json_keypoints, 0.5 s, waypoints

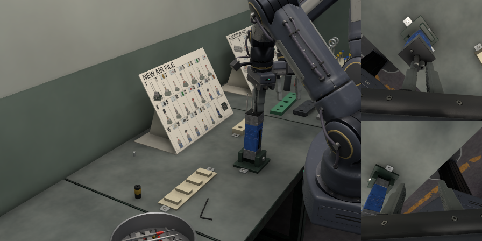R 289 -303 181, -17 30 -94, -86 -50 0, 55. L 354 -136 199, 0 1 -100, 58 -81 -1, 14. Base. Camera 77 1126 721, 36 -84 -41, -92 -39 -2
{"right": {"points": [310.3, -339.3, 293.8, 322.0, -284.5, 181.3, 257.0, -322.2, 181.2]}, "left": {"points": [354.5, -137.0, 318.5, 364.1, -149.7, 198.4, 344.5, -122.5, 198.6]}, "base": [0.0, 0.0, 0.000]}

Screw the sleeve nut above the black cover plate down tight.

{"right": {"points": [310.5, -338.8, 293.7, 322.1, -284.0, 181.2, 257.2, -321.7, 181.1]}, "left": {"points": [360.9, -139.1, 319.5, 376.9, -135.2, 199.4, 344.2, -142.6, 199.5]}}
